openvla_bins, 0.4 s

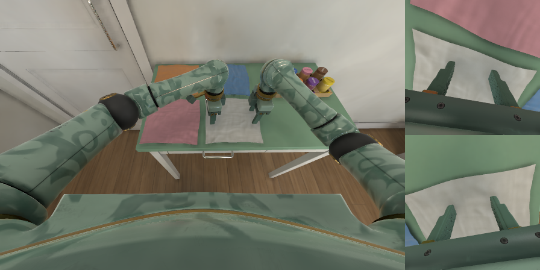R 226 -89 597, 0 48 88, 0 88 -48, 59. L 38 -86 592, 0 47 88, -11 -88 47, 59. Base. Head 0 62. Camera 1353, 0 -47 -88

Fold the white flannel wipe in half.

126 126 131 128 128 128 138 140 122 132 126 136 141 130 128 128 128 128 128
